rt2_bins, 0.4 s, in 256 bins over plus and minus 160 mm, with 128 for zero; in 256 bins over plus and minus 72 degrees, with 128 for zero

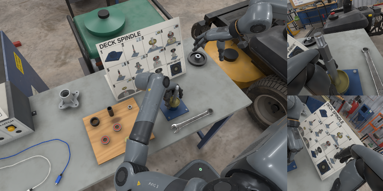R 481 -199 248, 1 0 -100, 94 35 1, 96, tips 17 -13 122, 29 106 123, 6 107 125, -18 107 121. L 460 -19 58, -38 -5 -92, -21 98 3, 46, tips 17 -3 124, 27 -86 125, 6 -44 66, -13 -42 58. Base. Camera 183 351 822, 43 -30 -85, -59 -81 -1

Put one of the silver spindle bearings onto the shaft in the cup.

0 128 128 128 128 128 128 0 128 128 128 128 128 128 128 128 128 128 128 128 138 130 135 128 128 128 127 128 126 128 128 128 128 128 128 132 128 129 132 128 128 128
